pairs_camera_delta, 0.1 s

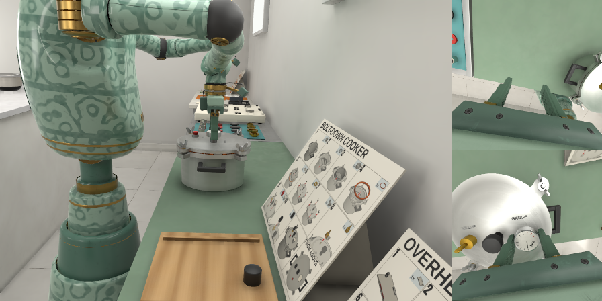R -37 -51 1088, -4 96 27, 8 27 -96, 46. L -45 -229 1444, -4 96 27, 1 27 -96, 60. Base. Camera 422, 4 -96 -27

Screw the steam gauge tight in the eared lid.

R: position x=+1 y=+0 z=-1 rotation rx=-1.4 ry=+28.6 rz=+7.3 grip=-11 | L: position x=+0 y=+0 z=+1 | base forward=+0 left=+0 turn_left=+0.0
